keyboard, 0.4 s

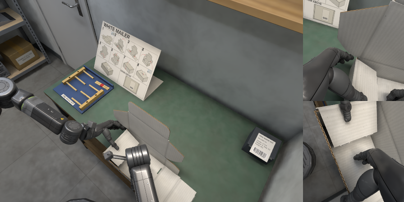R -67 811 211, -9 87 -48, 7 49 87, 96, tips 14 -7 123, 21 105 125, 5 116 125, -12 107 122, -28 104 102. L -136 789 376, 69 66 -28, -24 -15 -96, 96, tips 14 9 123, 21 -102 125, 4 -106 125, -13 -107 121, -28 -103 103. Base. Camera 862, 0 81 59, 100 0 0

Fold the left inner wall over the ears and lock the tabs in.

R> a29 r42 w4 i10 e13 j7 thumb 2 -5 0 middle -2 -15 3 L> thumb -1 1 -1
